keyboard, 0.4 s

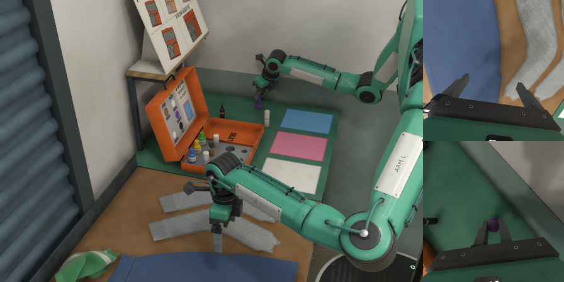R 179 940 1755, -27 91 32, 75 -1 66, 23. L 11 884 888, 0 100 0, 32 0 95, 110. Base. Camera 999, -2 55 83, 100 3 0

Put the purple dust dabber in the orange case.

R> a8 r53 s21 q1 x5
